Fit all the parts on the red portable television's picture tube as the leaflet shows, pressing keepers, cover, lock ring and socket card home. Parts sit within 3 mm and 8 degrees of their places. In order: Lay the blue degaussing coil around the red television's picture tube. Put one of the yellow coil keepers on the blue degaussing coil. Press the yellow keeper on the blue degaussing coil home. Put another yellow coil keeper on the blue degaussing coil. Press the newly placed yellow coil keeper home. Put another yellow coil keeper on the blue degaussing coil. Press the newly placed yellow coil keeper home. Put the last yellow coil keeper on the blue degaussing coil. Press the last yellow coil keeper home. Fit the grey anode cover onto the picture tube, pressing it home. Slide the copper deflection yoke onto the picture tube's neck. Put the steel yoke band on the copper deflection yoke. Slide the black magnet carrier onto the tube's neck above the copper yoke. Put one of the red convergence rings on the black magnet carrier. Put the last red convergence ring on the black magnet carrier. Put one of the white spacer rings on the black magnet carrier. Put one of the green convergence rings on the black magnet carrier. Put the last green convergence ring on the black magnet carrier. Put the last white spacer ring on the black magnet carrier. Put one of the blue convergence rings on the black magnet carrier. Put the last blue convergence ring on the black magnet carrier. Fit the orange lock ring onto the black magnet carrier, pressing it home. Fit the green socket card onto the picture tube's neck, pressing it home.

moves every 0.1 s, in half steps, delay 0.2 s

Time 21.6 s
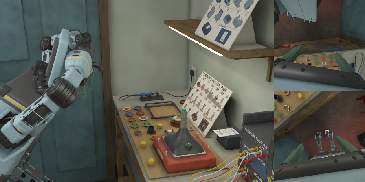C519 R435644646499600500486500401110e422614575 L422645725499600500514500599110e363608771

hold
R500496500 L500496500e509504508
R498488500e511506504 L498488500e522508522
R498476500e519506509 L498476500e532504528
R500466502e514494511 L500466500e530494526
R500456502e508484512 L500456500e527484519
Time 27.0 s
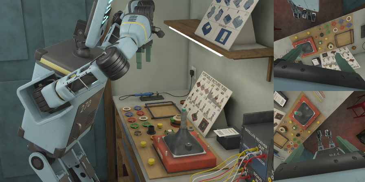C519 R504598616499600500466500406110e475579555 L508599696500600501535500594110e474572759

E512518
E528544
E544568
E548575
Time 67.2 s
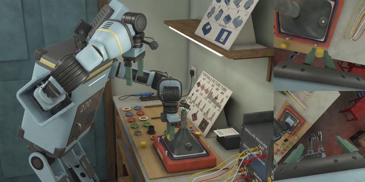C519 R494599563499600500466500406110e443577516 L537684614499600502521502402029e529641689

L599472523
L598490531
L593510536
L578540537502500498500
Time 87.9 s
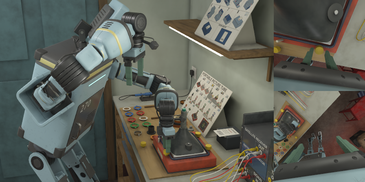C519 R494598563499600501466500406110e443577516 L531704618500600502521502402038e527649693

hold
hold
hold
L500502500
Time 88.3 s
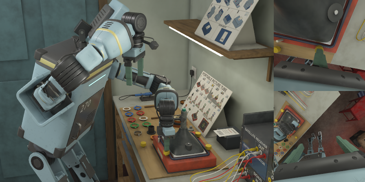C519 R494598563499600501466500406110e443577516 L531704618500600502521502402000e527649693

L500508500
L500512500
L500514500
L500520502
L500528502
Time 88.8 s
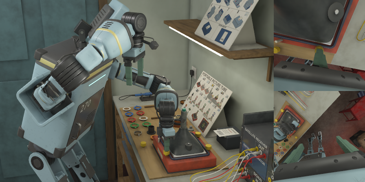C519 R494598563499600500466500406110e443577516 L531705618500600502521502402000e526649693

L500534502
L500538502
L500538502
hold
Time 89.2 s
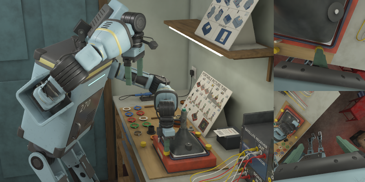C519 R494598563500600500466500406110e443577516 L531705618501600502521501402000e526650693

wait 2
L500522502
L500508502
L500500502
L500492500500500500538
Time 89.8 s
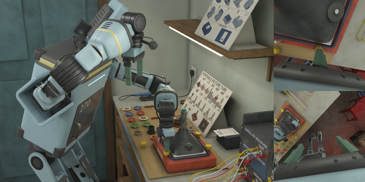C519 R494599563499600500466500406110e443577516 L531705618501600502521502402000e526650693

L500492500
hold
L500500500
hold
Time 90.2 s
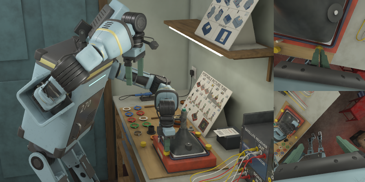C519 R494598563500600500466500406110e443577516 L531704618500600502521502402013e527649693

hold
L500502500
L500512500
L500522502
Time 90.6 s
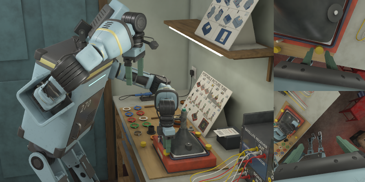C519 R494598563499600500466500406110e443576516 L531704618500600502521502402038e526649693

L500522502
L500514500
hold
hold
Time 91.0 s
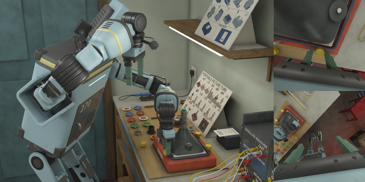C519 R494598563499600500466500406110e443577516 L531708618500600502521502402038e526651693

L500502500500500500462
hold
hold
hold
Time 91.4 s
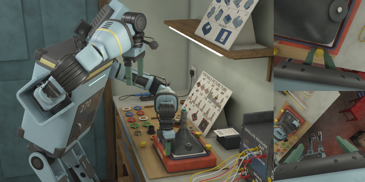C519 R494598563499600500466500406110e443576516 L531708618500600502521502402029e526651693

hold
hold
L500500500
L500498500
hold
hold
hold
L500496500500500500513
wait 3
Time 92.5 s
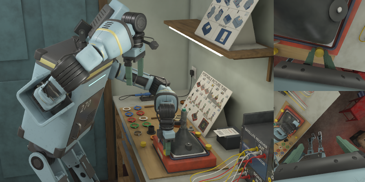C519 R495598563499600501466500406110e443577516 L531708618500600502521502402036e526651693

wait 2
L498486500
L493470503
L475466514
L452474529
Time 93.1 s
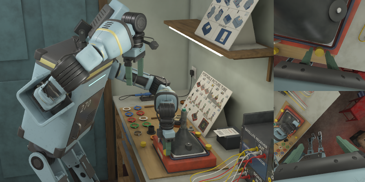C519 R495598563499600500466500406110e443577516 L531707618500600502521502402042e526650693

L434490548e500500545
L425506563500500502503
L429516574
L437524584
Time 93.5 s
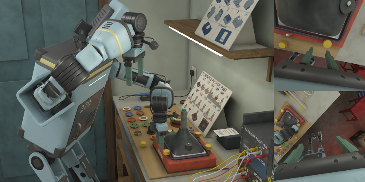C519 R494598563499600501466500406110e443577516 L521701624501600502521502402042e526649699

L448528590
L460528594502502502500
L472522592
L484516583
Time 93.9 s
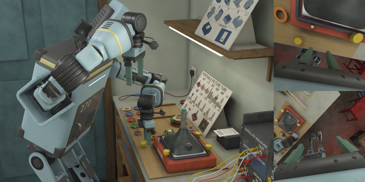C519 R494598563499600501466500406110e443577516 L508706642501600502521501402045e522652716

L492510562e478480563
L496506540
L500500520
L501500506
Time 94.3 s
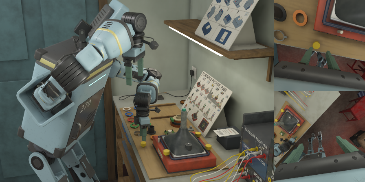C519 R494598563499600501466500406110e443577516 L503710660500600502520502402045e516650734

hold
hold
L500514498
L500528498500498500500
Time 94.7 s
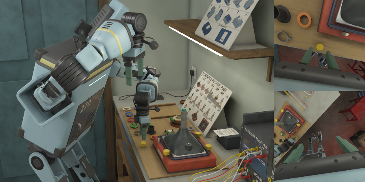C519 R494598563499600501466500406110e443577516 L503710662500600502520502402045e515649737

L502538500
L502540500
L500538500
L500528500498500500500
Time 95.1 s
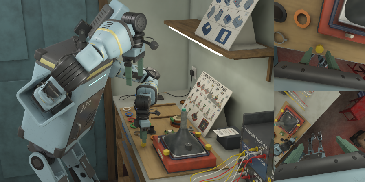C519 R494598563499600501466500406110e443577516 L503716662500600503521503402045e514651736

L500514500
hold
hold
L500500500500500500460
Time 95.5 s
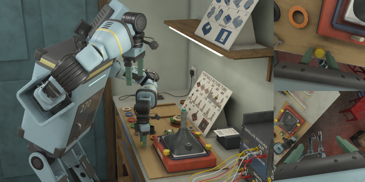C519 R494598563499600500466500406110e443577516 L503721662500600502521502402045e513654736

L500500500500500500460
L500500500500500500463
hold
hold
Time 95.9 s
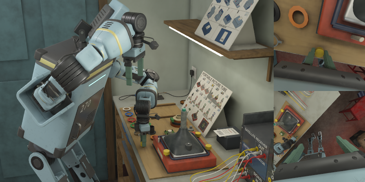C519 R494598563499600500466500406110e443577516 L504721662500600502521502402029e513654736

hold
L502484498
L507464495
L521444488
L533430478e526466481
L544420470502500500500
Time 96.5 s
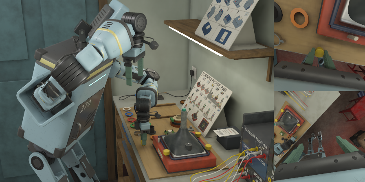C519 R494598563499600500466500406110e443577516 L504717662500600502521502402029e513653736

L551422467
L549440469
L542464471
L532496480
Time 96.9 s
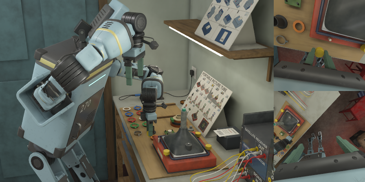C519 R494598563499600500466500406110e443577516 L513701656499600502521502402029e520645731

L518522489
L509528496
L502520498
L500512500
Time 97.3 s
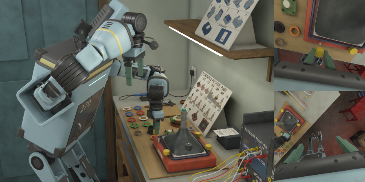C519 R495598563499600500466500406110e443577516 L520698651499600502521503402029e522644727

hold
hold
hold
L504498489
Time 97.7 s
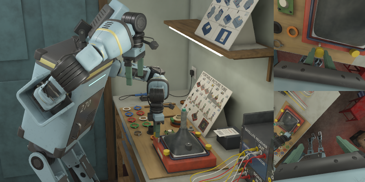C519 R494598563499600500466500406110e443577516 L521701651499600502521502402029e521646727

L511498474
L517500465
L519508463498500498500
L513520476
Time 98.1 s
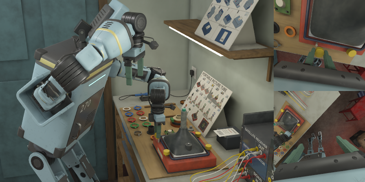C519 R494598563499600500466500406110e443577516 L522701647499600502521502402029e522646724

L503532493
L502530498
L504520499e500502500
L504510501
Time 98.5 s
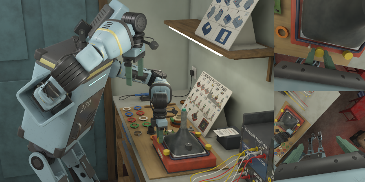C519 R494598563499600500466500406110e443577516 L524707643500600502521502402029e523649719

L504502501
L504500501
L504500501
L504500501
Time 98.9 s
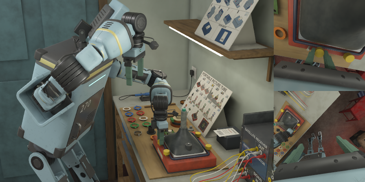C519 R494598563499600501466500406110e443577516 L525708643500600502521502402029e523649719

hold
hold
hold
L498490500
L494480499
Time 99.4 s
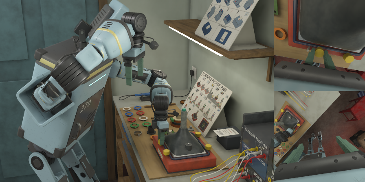C519 R494598563499600501466500406110e443577516 L526708643500600502521502402029e523649719

L494470501
L493464507
L487474524
L479488537
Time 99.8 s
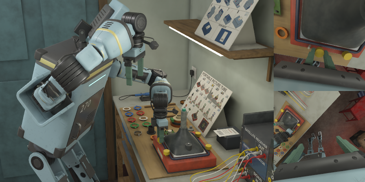C519 R495598563499600501466500406110e443577516 L525704643500600501521501402029e524647719

L479498537
L485500528
L491500515
L497500504
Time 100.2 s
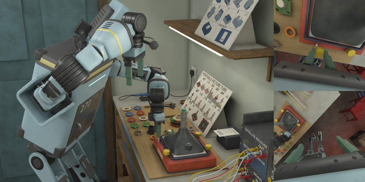C519 R494598563499600501466500406110e443577516 L521700649500600501521501402029e522645725

hold
hold
L507502503
L513504505
